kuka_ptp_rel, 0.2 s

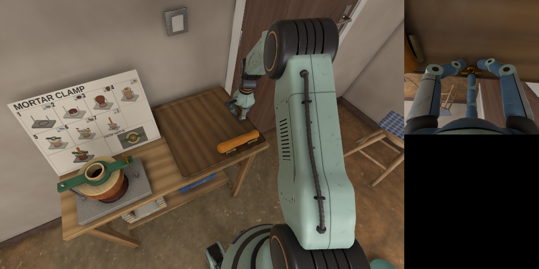R joints 21 46 85 4 43 -3, 523 -207 30, 0 0 -100, 94 -34 0, 27, tips 0 -21 147, 18 11 146, -19 11 147. Torso joints 285. Base. Camera 39 183 706, 54 -22 -82, -38 -93 0

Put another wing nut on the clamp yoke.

PTP_REL {A1 -0.34, A2 -0.29, A3 0.55, A4 -0.03, A5 -0.28, A6 0.34}
GRIP(27.2)
